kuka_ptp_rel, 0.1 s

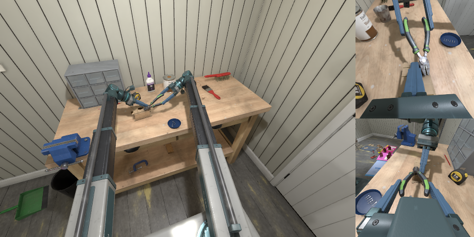R joints 15 218 235 58 -110 -103, 844 -189 989, -12 86 -49, 99 15 1, 73. L joints -5 192 218 49 -86 -86, 858 -85 952, 0 -76 -65, -100 -1 0, 0. Torso joints 618. Camera 39 -28 1574, 69 -24 -68, -33 -94 0

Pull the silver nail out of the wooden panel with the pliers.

R: GRIP(63.6)
